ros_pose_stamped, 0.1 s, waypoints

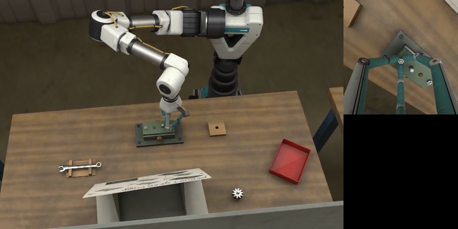R 472 -264 76, 0 0 -100, 30 -95 0, 11, tips 0 -10 199, 10 6 200, -11 7 200. Base. Camera 1268 -207 1423, -53 -4 -85, -4 100 -2
pose: {position: {x: 0.4718, y: -0.2638, z: 0.0757}, orientation: {x: 0.989, y: 0.151, z: 0.000, w: 0.000}}
gripper: {position: 0.0111}
thumb: {thumb_x: 0.0000, thumb_y: -0.0105, thumb_z: 0.1995}
index: {index_x: 0.0105, index_y: 0.0057, index_z: 0.1999}
middle: {middle_x: -0.0115, middle_y: 0.0070, middle_z: 0.2001}
base: {forward: 0.0000, left: 0.0000, turn_left: 0.000}

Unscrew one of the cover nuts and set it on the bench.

pose: {position: {x: 0.4718, y: -0.2638, z: 0.0754}, orientation: {x: 0.953, y: 0.303, z: 0.000, w: 0.000}}
gripper: {position: 0.0000}
thumb: {thumb_x: 0.0000, thumb_y: -0.0036, thumb_z: 0.1965}
index: {index_x: 0.0004, index_y: -0.0002, index_z: 0.1951}
middle: {middle_x: 0.0005, middle_y: -0.0009, middle_z: 0.1950}
base: {forward: -0.0003, left: -0.0008, turn_left: 0.000}
